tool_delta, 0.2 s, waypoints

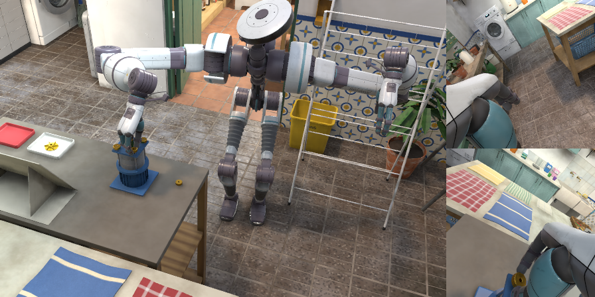R -295 1041 1281, 0 100 0, -46 0 -89, 10, tips 19 36 153, 24 78 154, 9 55 79. L 661 995 1447, 0 100 0, 17 0 98, 119, tips 21 14 152, 30 -130 154, 6 -130 154. Base. Camera 1253, 2 63 78, 100 -4 0

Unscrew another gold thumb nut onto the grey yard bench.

R500500503500500526490t503515496i501489497m500500500 L500499500 B500500500
